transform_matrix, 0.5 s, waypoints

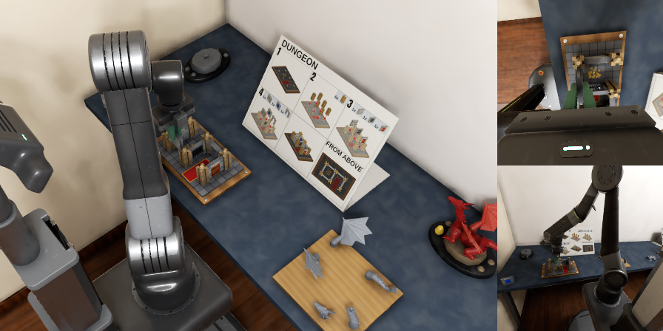R 322 298 114, 0 8 -100, 100 -1 0, 10. Base. Camera -191 -606 1271, 40 47 -79, 75 -66 -1
matrix: 0.011 1.000 0.000 0.322 0.997 -0.011 0.076 0.298 0.076 -0.001 -0.997 0.114; gripper: 0.010
base: 0.000 0.000 0.000

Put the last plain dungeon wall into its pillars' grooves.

matrix: 0.012 1.000 -0.008 0.322 1.000 -0.012 0.000 0.303 -0.001 -0.008 -1.000 0.069; gripper: 0.000
